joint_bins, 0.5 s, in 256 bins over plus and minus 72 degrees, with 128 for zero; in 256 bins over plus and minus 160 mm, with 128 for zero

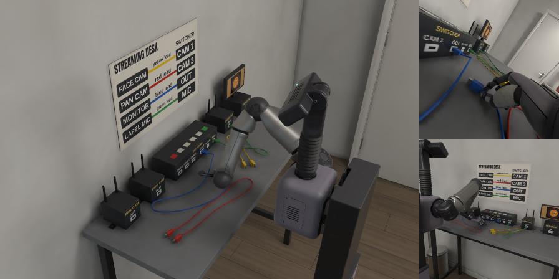R joints 125 7 32 119 86 89 9, 442 -167 8, 37 -32 -87, -1 -94 34, 0, tips 19 41 102, 18 57 106, 4 34 54, -8 32 49. Torso joints 757. Base. Camera -260 1089 1164, 43 -71 -56, -85 -52 0

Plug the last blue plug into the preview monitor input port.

128 128 128 128 128 128 128 0 128 132 126 127 127 127 128 128 128 128 128 128 128 128 128 128
